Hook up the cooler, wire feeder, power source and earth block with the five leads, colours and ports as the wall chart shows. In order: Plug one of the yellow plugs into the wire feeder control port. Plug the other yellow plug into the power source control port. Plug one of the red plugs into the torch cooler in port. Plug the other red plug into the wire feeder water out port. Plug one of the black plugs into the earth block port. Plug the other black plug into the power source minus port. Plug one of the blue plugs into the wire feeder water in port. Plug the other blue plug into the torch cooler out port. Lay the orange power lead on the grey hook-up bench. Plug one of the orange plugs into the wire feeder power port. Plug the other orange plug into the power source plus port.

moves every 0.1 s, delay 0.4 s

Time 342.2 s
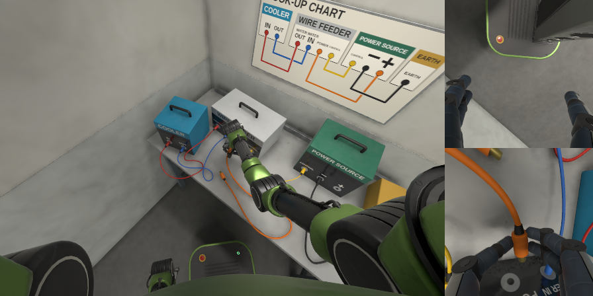C557 R513717387473592526419463545015t500485644i512518646m488518646e539640300 L445764228500600498511498401126t500575645i512426647m488426647e457641195 E493557

R516506516
hold
hold
R501499500
hold
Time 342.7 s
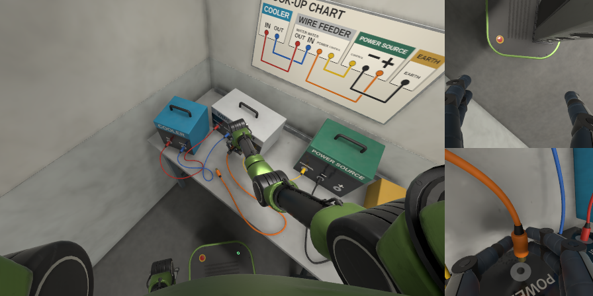C557 R518719395474590536434456561015t500485644i512517646m488518646e541637305 L445764228500600499511498401126t500575645i512426647m488426647e457641195 E493557

hold
hold
hold
hold
hold
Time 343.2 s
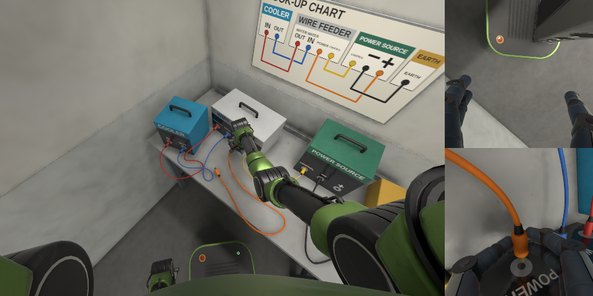C557 R519719396474590536434456561015t500485644i512517646m488518646e541636306 L445764228500600499511499401126t500575645i512426647m488426647e457641195 E493557

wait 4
R502499501500502500500
R503500502
R505500504500503500500
R505500504500503500500
R506500504
R505500504
R505499505
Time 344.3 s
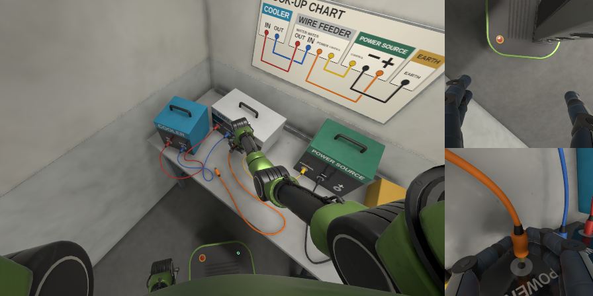C557 R520719396475590536434457562015t500485644i512517646m488518646e541636306 L445764228500600498511498401126t500575645i512426647m488426647e457641195 E493557

R505498505
R506499504
R505499504
R504499504
hold
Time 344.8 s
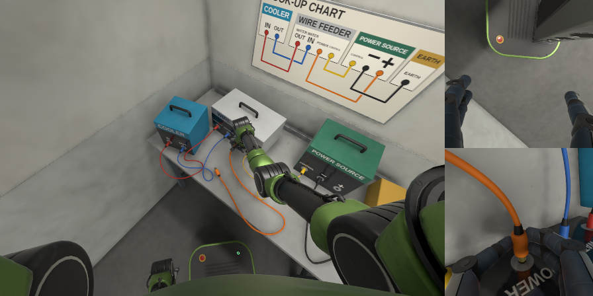C557 R522720399476590537436457563015t500485644i512517646m488517646e542634309 L445764228500600499511498401126t500575645i512426647m488426647e456641195 E493557

hold
hold
R501499500
hold
R502499501
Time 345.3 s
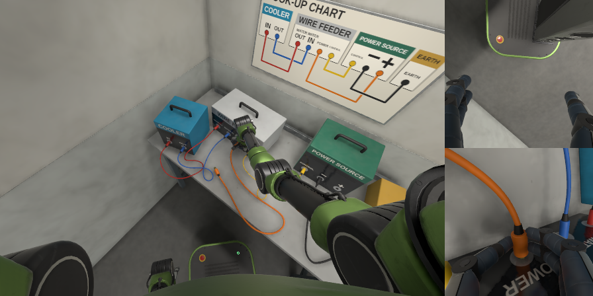C557 R524720400476590537436457563015t500485645i512517646m488517646e542633311 L445765228500600499511498401126t500575645i512426647m488426647e457641195 E493557

R503499502
R505499504
R506499506
R508499507
R508499508
R509499509
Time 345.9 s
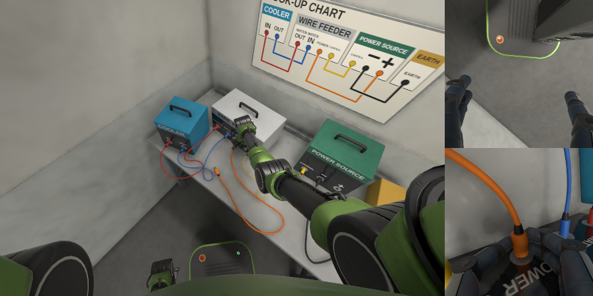C557 R524720400476590537436457563015t500485644i512517646m488517646e542633311 L445765228500600499511498401126t500575645i512426647m488426647e457641195 E493557

hold
Rt500526487i500475487m500474487
Rt500529483i500477490m500476490
R504499505
R502499502
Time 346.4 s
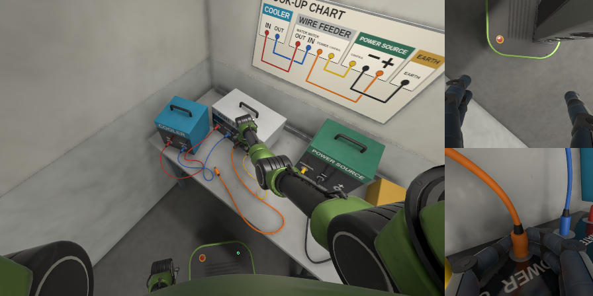C557 R526720402475590536436457563015t500485644i512517646m488517646e543631314 L445765228500600499511499401126t500575645i512426647m488426647e457641195 E493557

R500499500
R499499498
R499499498
R499499498
hold
